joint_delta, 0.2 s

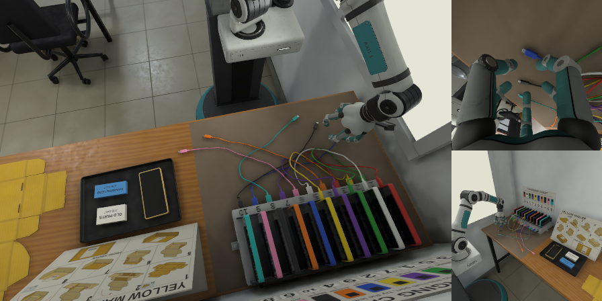R joints -24 36 86 1 73 105, 553 220 874, -24 -9 -97, 15 -99 6, 61, tips 0 -39 147, 37 -12 147, 23 31 146, -22 31 146, -37 -12 146. Torso joints 564. Base. Camera 866 -228 1599, -39 5 -92, 18 98 -2

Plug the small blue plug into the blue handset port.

R492499500486494428501t500500500i500500500m500500500r500500500l500501500 B500500500
